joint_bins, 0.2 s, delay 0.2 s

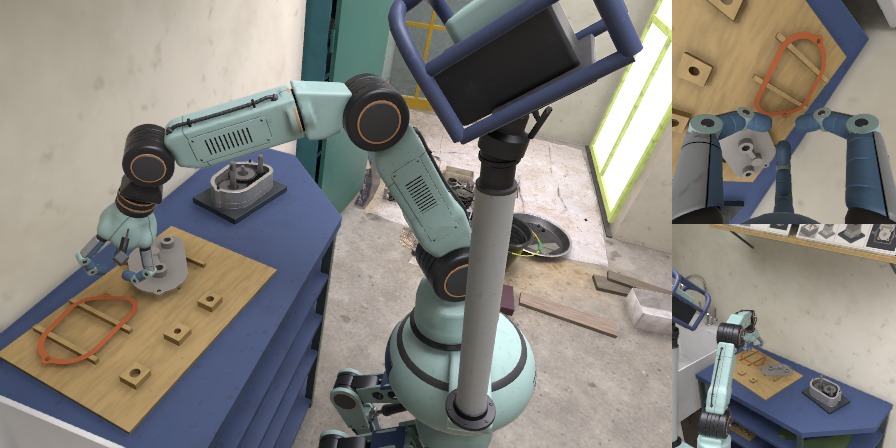R joints -25 18 80 -8 51 34, 552 244 997, 32 12 -94, 94 -12 31, 29, tips 0 -23 133, 20 11 132, -20 11 132. Torso joints 153. Base. Camera 86 788 1607, 12 -80 -59, -97 -23 11

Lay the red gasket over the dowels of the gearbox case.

123 152 98 127 153 132 53 128 128 128 128 128 128 128 128 128 128 128 128 128
